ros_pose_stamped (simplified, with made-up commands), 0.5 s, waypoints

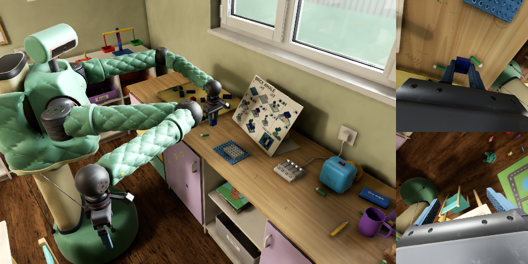R 259 -764 958, 0 0 -100, 0 -100 0, 110. L 802 -56 804, -1 0 -100, -90 -44 1, 30. Camera 420 -1374 1712, 18 79 -58, 97 -24 -3
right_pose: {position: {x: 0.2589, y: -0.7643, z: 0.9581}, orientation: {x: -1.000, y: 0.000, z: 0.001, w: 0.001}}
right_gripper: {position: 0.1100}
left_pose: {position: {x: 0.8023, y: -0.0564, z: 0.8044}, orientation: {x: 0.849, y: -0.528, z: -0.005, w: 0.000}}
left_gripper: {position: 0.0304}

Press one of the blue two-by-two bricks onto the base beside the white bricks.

right_pose: {position: {x: 0.2590, y: -0.7641, z: 0.9582}, orientation: {x: -1.000, y: -0.001, z: 0.001, w: 0.001}}
left_pose: {position: {x: 0.8243, y: -0.1725, z: 0.7922}, orientation: {x: 0.848, y: -0.530, z: -0.001, w: 0.000}}
left_gripper: {position: 0.0001}
